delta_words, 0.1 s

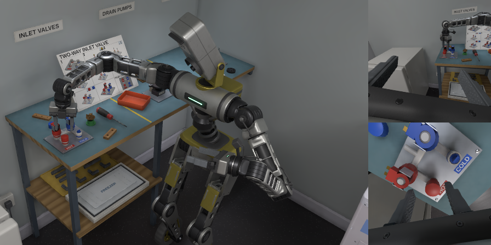R -445 1065 1446, -5 100 0, 99 5 9, 54. L 114 851 1052, -91 7 40, 40 34 85, 110. Base. Camera 1154, 5 57 82, 100 -8 0

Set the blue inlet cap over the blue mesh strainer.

R left 8 up 27 away 43 tipaway 1 ccw 15 tipleft 8 L away 1
